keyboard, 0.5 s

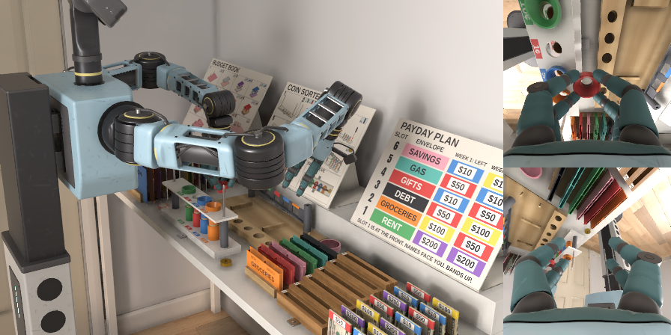R 109 536 1416, -41 90 14, -32 0 -95, 59, tips 19 -38 131, 19 38 131, -19 38 131, -19 -38 131. L -82 634 1663, 2 100 0, 85 -1 52, 16, tips 19 15 131, 19 -18 130, -19 -18 131, -19 17 131. Base. Camera 788, 0 34 94, 100 0 0

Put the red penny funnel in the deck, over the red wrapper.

L> a40 f17 w4 x15
